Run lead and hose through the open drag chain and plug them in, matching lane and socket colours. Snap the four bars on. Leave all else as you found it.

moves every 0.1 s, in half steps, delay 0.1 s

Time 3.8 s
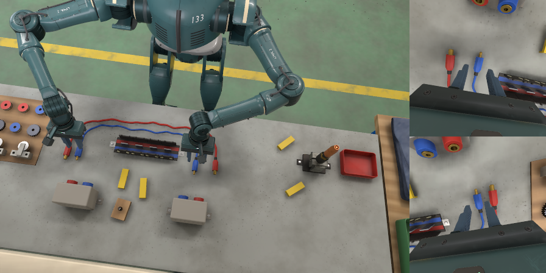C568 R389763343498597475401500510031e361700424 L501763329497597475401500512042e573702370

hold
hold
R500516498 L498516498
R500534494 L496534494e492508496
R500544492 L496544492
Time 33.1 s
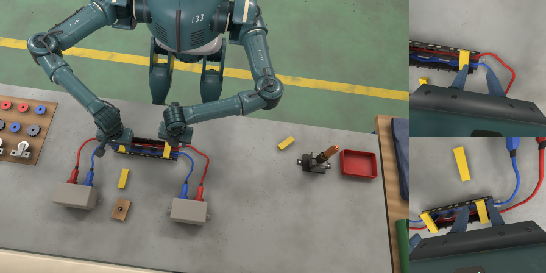C568 R433757337499600493401500514042e382695397 L486756344500600499598500478042e556699365

R504512400508502500500 L625500512500526500500
R503516418506502500500 L627502512500526500500
R501522446 L627500512502526500500
R500526474500500500500 L627500512502526500500e600500566
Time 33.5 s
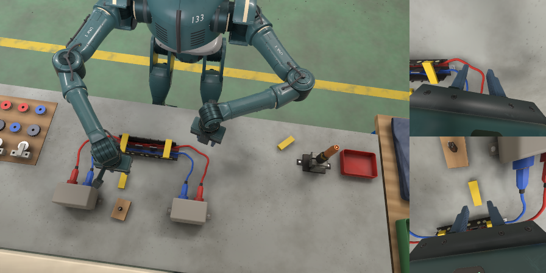C568 R434760317500600500401500516042e401699385 L513756346500600499592500460042e581699373

R499518490 L625500512500524498500e593500572
R500506498 L625500512500524498500e583504577
L625502512502524500500e575506582
L625502510500524500500e565502586
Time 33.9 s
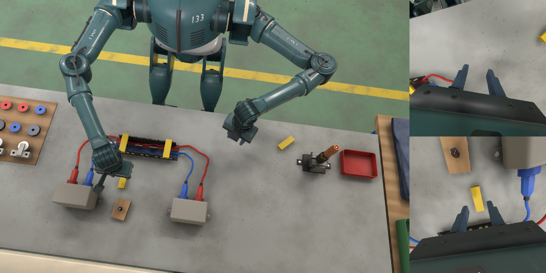C568 R434763315500600500401500515042e405701383 L541756348500600500583500444042e601700389

L627500510500526498500
L625500510500526498500
R500498498 L625498508500524500500
L621502511500524500500
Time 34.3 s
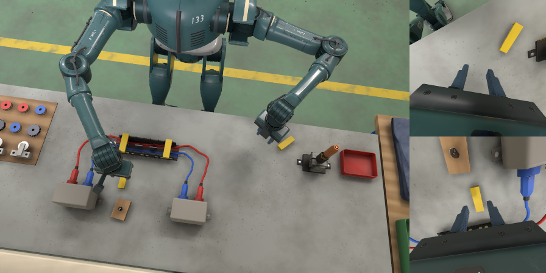C568 R434763315500600500401500516042e405701384 L568756350500600500571500429042e614701408

L609510509500522498500
L591518508500518498500
L552528505500512498500
L520532501
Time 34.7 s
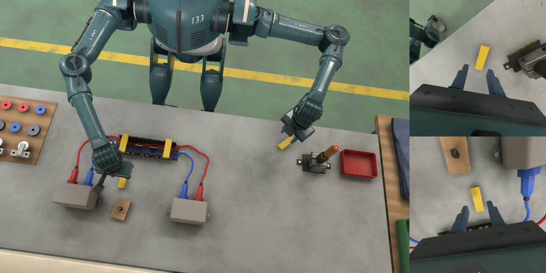C568 R434763315500600500401500515042e405701384 L590758352500600500560500420042e619703422

L502522500
L500508500500500500500
hold
hold
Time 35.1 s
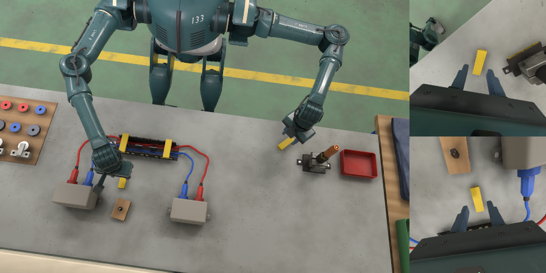C568 R434763315500600500401500516042e405701383 L591762352500600500559500419042e620704423

hold
R500516500 L502516498
R502532498 L504532498
R502542498 L504542498
R502542498 L502542500
